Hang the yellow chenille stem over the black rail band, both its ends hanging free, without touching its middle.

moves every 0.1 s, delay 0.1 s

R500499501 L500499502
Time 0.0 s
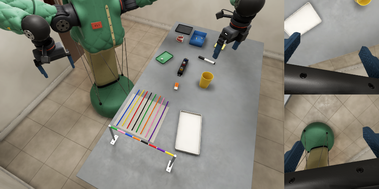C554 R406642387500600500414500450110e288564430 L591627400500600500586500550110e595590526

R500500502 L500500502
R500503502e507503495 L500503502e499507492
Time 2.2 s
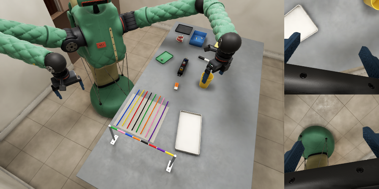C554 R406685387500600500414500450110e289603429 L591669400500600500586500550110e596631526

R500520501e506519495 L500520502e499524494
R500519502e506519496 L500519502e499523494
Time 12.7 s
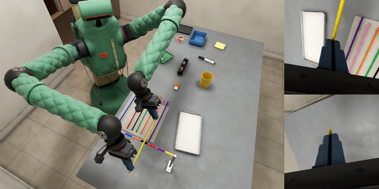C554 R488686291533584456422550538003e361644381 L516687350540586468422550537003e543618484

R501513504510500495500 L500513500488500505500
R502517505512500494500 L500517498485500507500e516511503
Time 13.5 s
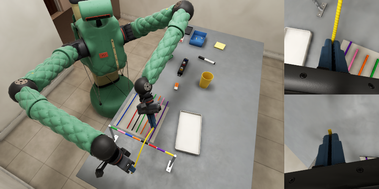C554 R489701295546587485430547554003e359659375 L514701346525573436413545518003e556624490

R507518517513499494500e507516494 L493517487483500508500
R509518518513499494500e508515495 L492517485483501508500
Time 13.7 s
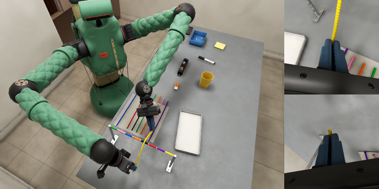C554 R491706298552586496433544560003e359660375 L512706342520564426409541511003e558627489

R510517520513500494500e509512495 L490516482483501508500
R511513523513500494500e509509496 L490513480483500508500
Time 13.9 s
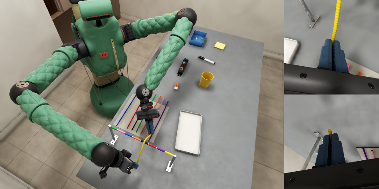C554 R493711302555583504434541563003e359662374 L510710339516556419407537507003e562633487

R511510525512500494500e507508497 L490510479483500508500
R510508522510500495500e508508497 L491507481485500507500
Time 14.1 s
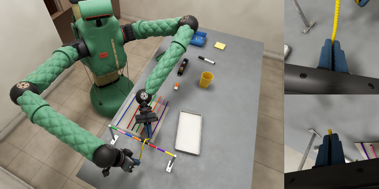C554 R495714307559580511436537567003e359663374 L508713334513547413405532503003e565642483

R508504519508500496500e508508497 L493504484488500505500
R505501513505500497500e508507497 L495501490492500503500
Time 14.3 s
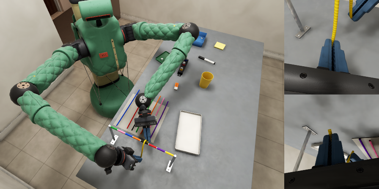C554 R497716311562577517437535570003e358663374 L506715330511538408404527500003e568651480

R500498503501500499500 L498499500
R497496495498500501500 L503497508
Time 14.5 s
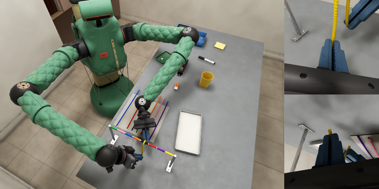C554 R498716313563575519438534571003e358663374 L506715328511534407403525498003e570657478

R494495488496500502500 L507496515502500499500
R493495485495500503500 L509495517503500499500e503492508
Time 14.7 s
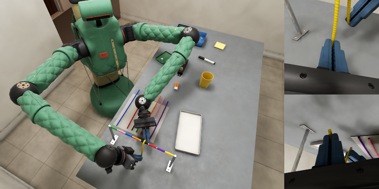C554 R497716311562576517438535570003e358662374 L506715330511534407403526498003e571658479

R495496490 L506496512e501495504
hold
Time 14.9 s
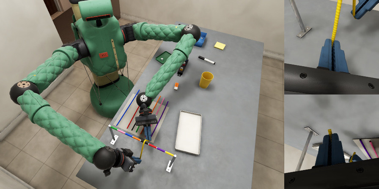C554 R495715307561578515437536569003e359661374 L508714333511536407404526499003e572655482

R499499500
hold
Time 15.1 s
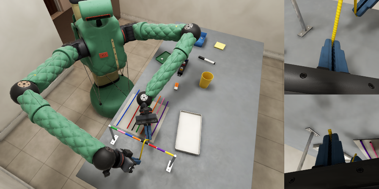C554 R495715307560578515437536569003e359661374 L508714334511537408404526499003e572654483

hold
hold
R501498503 L501497502
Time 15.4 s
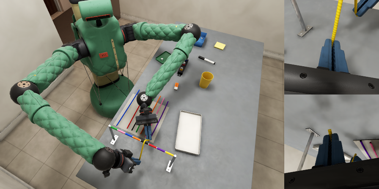C554 R495715307560578515437536569003e359661374 L508714334511537408404526499003e572654483

R501498503 L501497503
hold
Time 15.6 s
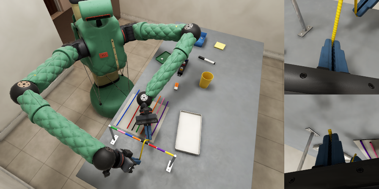C554 R495715307560578515437536569003e359661374 L508714334511537408404526499003e572654483

hold
hold
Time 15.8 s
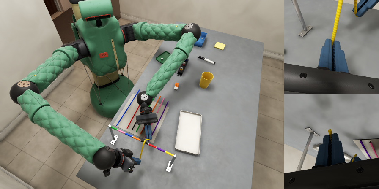C554 R495715307560578515437536569003e359661374 L508714334511537408404526499003e573654483

R500498501500500500540 L500498501500500500540
R501498502500500500540 L500498501500500500540
R501498502499500500536 L501498501500500500540
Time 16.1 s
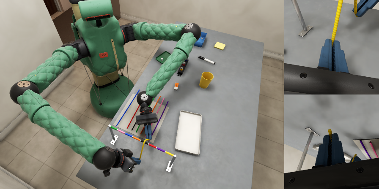C554 R495715307560578515437536569003e359661374 L508714334511537408404526499003e573654483

L501498501500500500532
hold
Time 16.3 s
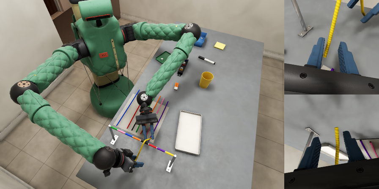C554 R495715307561578515437536569044e359661374 L508714334511537408404527499038e573654483

hold
R498497498499500501500 L501498504
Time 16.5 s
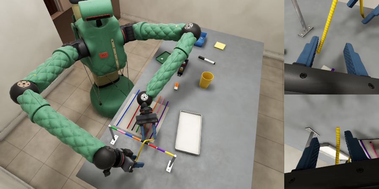C554 R495715307561578514437536569048e359661374 L509714334511537408404527499048e573654483

R496495493495500502500 L504497510502500499500
R493493486491500504500 L508494517504500498500
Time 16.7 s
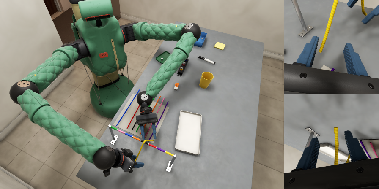C554 R495715307560579514437536568048e359661374 L509714334511537408404527499048e573654483

R490489481488500506500 L510490523505500498500e501482514
R488486476485500507500 L512488527506500497500e500477517
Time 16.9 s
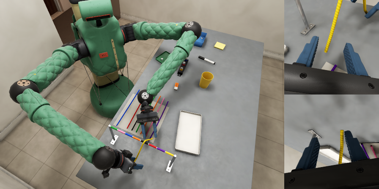C554 R494714304558581509436539566048e360659375 L510713337511539409404528500048e574651486

R487485475484500508500 L513486528507500497500e498475519
R487484475484500508500 L513486527507500497500e497476519
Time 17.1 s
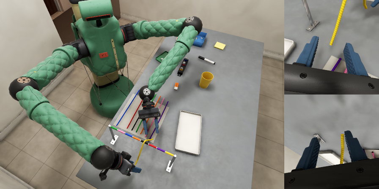C554 R491712299554584501434542562048e361655376 L513711343512542410405530501048e574645491

R488482476483500508500e513495501 L512484526507500497500
R489480477483500508500e510499499 L512481524507500497500
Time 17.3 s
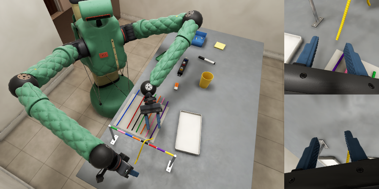C554 R488709293549587491431545557048e362652378 L515708348513547412405532503048e574640496

R490480480485500507500e509503498 L510480522507500497500
R492482484488501506500e510503498 L508483518506500497500
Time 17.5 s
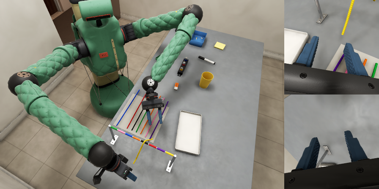C554 R487706289546587483429547553048e362650378 L517706352514549414406533504048e573633502

R494485489491501505500e509505498 L506487513504500498500
R497489494493500503500 L504491508503499499500
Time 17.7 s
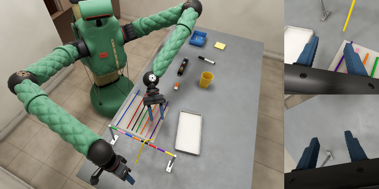C554 R484701284541587473427549547048e362649379 L519701357515554417407536506048e572628506

R499495498 L502496504
L500497502
